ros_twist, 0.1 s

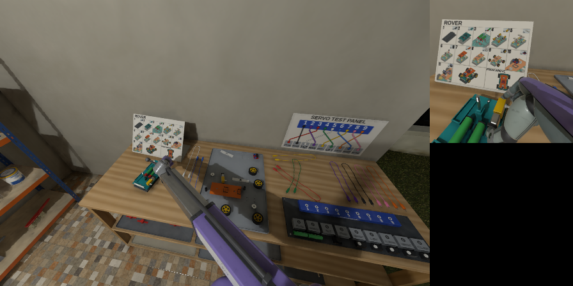R 673 655 882, 14 56 -82, 97 -22 2, 35, tips 15 8 122, 15 82 123, 7 32 70, -8 29 64, -17 31 56. Base. Camera 39 188 1679, 75 13 -65, 17 -99 0

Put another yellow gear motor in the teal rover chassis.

twist: {linear: {x: -0.003, y: -0.001, z: -0.018}, angular: {x: 0.03, y: 0.00, z: -0.03}}
gripper: {position: 0.019}
thumb: {thumb_x: 0.000, thumb_y: 0.000, thumb_z: 0.000}
index: {index_x: 0.000, index_y: 0.000, index_z: 0.000}
middle: {middle_x: 0.000, middle_y: 0.000, middle_z: 0.000}
ring: {ring_x: 0.000, ring_y: 0.000, ring_z: 0.000}
little: {little_x: 0.000, little_y: 0.000, little_z: 0.000}
cmd_vel: {linear: {x: 0.000, y: 0.000}, angular: {z: 0.00}}
